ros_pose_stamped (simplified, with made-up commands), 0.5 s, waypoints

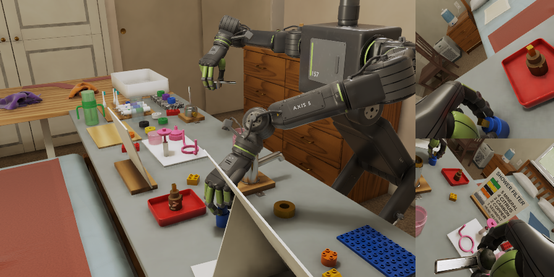R 395 -234 223, 1 0 -100, 92 40 1, 30, tips 16 23 124, 24 68 125, 7 68 125, -10 43 56, -22 42 50. L 624 250 52, 0 0 -100, -99 -16 0, 20, tips 15 -26 124, 24 -61 125, 7 -60 125, -10 -40 66, -21 -39 60. Base. Camera 975 949 546, -39 -84 -37, -90 43 -4
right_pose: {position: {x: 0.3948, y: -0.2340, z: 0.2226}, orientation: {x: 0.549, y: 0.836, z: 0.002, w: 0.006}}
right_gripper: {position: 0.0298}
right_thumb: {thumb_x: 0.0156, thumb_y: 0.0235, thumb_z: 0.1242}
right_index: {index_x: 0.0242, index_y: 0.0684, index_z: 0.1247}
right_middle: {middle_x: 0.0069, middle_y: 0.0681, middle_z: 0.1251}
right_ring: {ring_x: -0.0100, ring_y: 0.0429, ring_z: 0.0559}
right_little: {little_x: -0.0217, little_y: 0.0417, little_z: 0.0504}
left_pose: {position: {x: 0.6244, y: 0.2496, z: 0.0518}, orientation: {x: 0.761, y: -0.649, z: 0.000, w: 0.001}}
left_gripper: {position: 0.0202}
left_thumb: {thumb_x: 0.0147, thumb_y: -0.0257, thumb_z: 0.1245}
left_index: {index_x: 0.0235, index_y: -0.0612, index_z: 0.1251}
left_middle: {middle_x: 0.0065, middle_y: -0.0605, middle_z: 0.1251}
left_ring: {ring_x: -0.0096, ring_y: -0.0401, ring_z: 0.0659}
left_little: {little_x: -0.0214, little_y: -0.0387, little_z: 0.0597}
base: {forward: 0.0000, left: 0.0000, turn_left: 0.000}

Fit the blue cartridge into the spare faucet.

right_pose: {position: {x: 0.3945, y: -0.2341, z: 0.2229}, orientation: {x: 0.549, y: 0.836, z: 0.002, w: 0.006}}
right_gripper: {position: 0.0149}
right_thumb: {thumb_x: 0.0174, thumb_y: 0.0514, thumb_z: 0.1153}
right_index: {index_x: 0.0226, index_y: 0.0562, index_z: 0.1207}
right_middle: {middle_x: 0.0059, middle_y: 0.0540, middle_z: 0.1199}
right_ring: {ring_x: -0.0101, ring_y: 0.0432, ring_z: 0.0558}
right_little: {little_x: -0.0211, little_y: 0.0409, little_z: 0.0510}
left_pose: {position: {x: 0.6247, y: 0.2501, z: 0.0552}, orientation: {x: 0.761, y: -0.649, z: 0.001, w: 0.001}}
left_gripper: {position: 0.0020}
left_thumb: {thumb_x: 0.0161, thumb_y: -0.0415, thumb_z: 0.1203}
left_index: {index_x: 0.0229, index_y: -0.0538, index_z: 0.1232}
left_middle: {middle_x: 0.0054, middle_y: -0.0551, middle_z: 0.1221}
left_ring: {ring_x: -0.0096, ring_y: -0.0401, ring_z: 0.0618}
left_little: {little_x: -0.0204, little_y: -0.0397, little_z: 0.0557}
base: {forward: -0.0001, left: 0.0002, turn_left: 0.000}
